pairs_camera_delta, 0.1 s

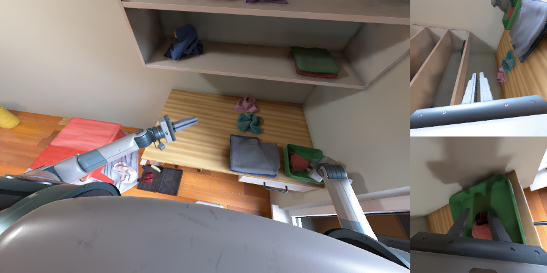R 638 171 818, 38 6 92, -53 83 16, 52. L -53 -83 688, 89 -36 28, 7 72 69, 8. Base. Head 10 58. Camera 1643, 0 -53 -85

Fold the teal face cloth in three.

R: position x=-6 y=+3 z=-26 rotation rx=-0.1 ry=-0.1 rz=-0.1 | L: position x=+0 y=+0 z=+0 rotation rx=+0.0 ry=+0.1 rz=+0.0 grip=+1 | base forward=+0 left=+0 turn_left=+0.0
